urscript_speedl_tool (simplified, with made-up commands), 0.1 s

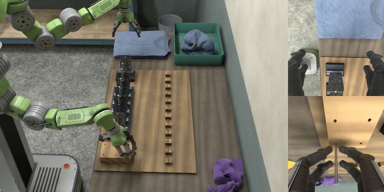R -80 1281 1032, 42 91 -2, 4 0 100, 13, tips 18 -15 147, 18 15 147, -18 15 147, -18 -15 147. L -119 1152 1786, 0 100 7, 100 0 -4, 126, tips 19 74 146, 18 -74 147, -18 -74 146, -18 74 147. Base. Camera 1369, -1 68 74, 100 2 0

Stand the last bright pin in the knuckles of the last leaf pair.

right: speedl(in_tool([0.000, 0.000, 0.000, 0.00, 0.00, 0.00]), a=5)
right: rq_move(252)
right: set_thumb([0.000, 0.015, 0.000])
right: set_index([0.000, -0.013, 0.000])
right: set_middle([0.000, -0.013, 0.000])
right: set_ring([0.000, 0.012, 0.000])
left: speedl(in_tool([0.000, 0.000, 0.000, 0.00, 0.00, 0.00]), a=5)
left: rq_move(0)
left: set_thumb([0.000, 0.000, 0.000])
left: set_index([0.000, 0.000, 0.000])
left: set_middle([0.000, 0.000, 0.000])
left: set_ring([0.000, 0.000, 0.000])
set_base([0.000, 0.000, 0.00])
